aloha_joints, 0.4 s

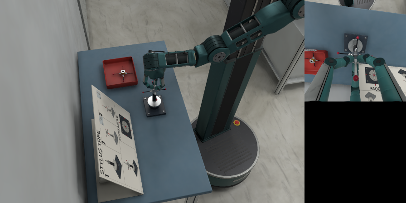R joints 105 52 43 -38 -110 -73, -113 -491 170, 0 0 -100, 76 -65 1, 9, tips 0 -12 150, 12 7 151, -11 6 151. Torso joints 823. Base. Camera 664 -918 1254, -52 28 -81, 46 89 1
[1.826, 0.902, 0.756, -0.660, -1.921, -1.270, 0.06, 0.000, -0.012, 0.150, 0.012, 0.007, 0.151, -0.011, 0.006, 0.151, 0.823, 0.000, 0.000, 0.000]

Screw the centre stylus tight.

[1.824, 0.905, 0.750, -0.659, -1.925, -1.263, 0.03, 0.000, -0.012, 0.150, 0.012, 0.007, 0.151, -0.011, 0.006, 0.151, 0.823, 0.000, 0.000, 0.000]
